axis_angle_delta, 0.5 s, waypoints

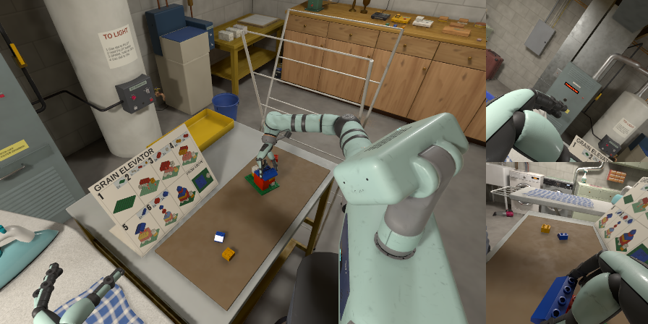R 333 -465 103, -40 37 -84, 69 73 0, 40, tips 13 5 105, 12 79 107, 5 37 53. L 508 205 495, 17 -98 -13, -98 -18 3, 81, tips 13 10 103, 18 -89 104, 3 -89 105. Base. Camera 228 335 893, 19 -71 -68, -97 -24 -1

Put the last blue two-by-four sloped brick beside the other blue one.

right position: 0.8 -0.8 -0.2; rotation: 0.01 0.04 1.00 1.0; gripper: 2.5; thumb: 0.1 1.3 -0.1; index: 0.0 -0.8 0.1; middle: 0.0 0.0 0.0
left position: 0.0 0.0 0.0; rotation: -0.81 -0.58 0.04 0.1
base: 0.0 0.0 0.0
